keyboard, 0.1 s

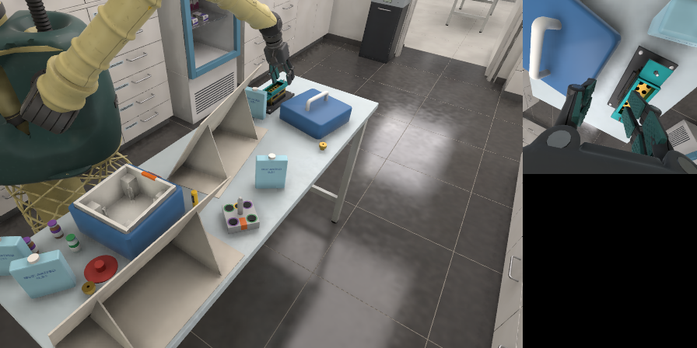R 114 625 1296, 29 94 16, -87 18 47, 56. Base. Camera 1589, 3 67 75, 100 -4 0

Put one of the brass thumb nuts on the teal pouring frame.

> d9 r3 s19 q1 l3
